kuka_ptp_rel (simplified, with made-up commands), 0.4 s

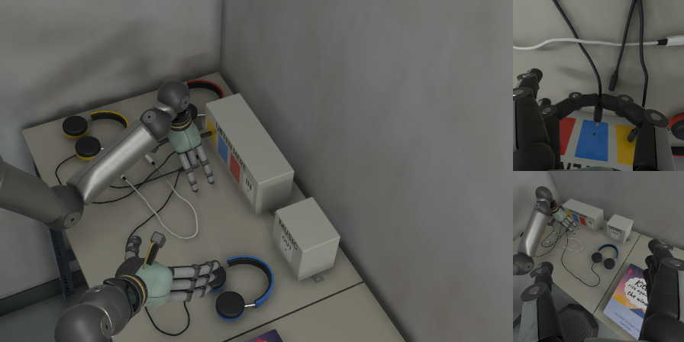R joints 86 45 -55 137 -67 -10 -145, 467 18 1259, 44 72 -54, 84 -54 -2, 126, tips 0 -75 145, 23 74 147, 0 74 147, -23 74 147. L joints 24 14 34 87 12 -109 -115, 525 552 899, 14 -2 -99, -39 92 -8, 0, tips 0 11 129, 23 -80 144, 0 -6 131, -23 -78 145. Torso joints 792. Base. Camera 458 -733 2374, 12 64 -76, 99 -11 6

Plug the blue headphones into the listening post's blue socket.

R: PTP_REL {A1 -0.04, A2 -0.04, A3 -0.04, A4 -0.11, A5 0.02, A6 -0.01, A7 -0.10}
L: PTP_REL {A1 2.44, A2 0.74, A3 -0.13, A4 -4.40, A5 -1.11, A6 1.82, A7 -0.95}
